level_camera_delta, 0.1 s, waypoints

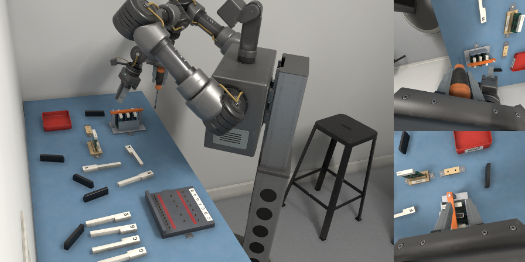R -260 764 1531, -40 89 -19, -42 1 91, 30. L -91 632 1453, -10 98 19, -99 -11 4, 29. Base. Camera 892, 4 50 86, 100 -9 0

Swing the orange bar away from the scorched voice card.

R504515478499498501500 L516493483498500498471 B500500499
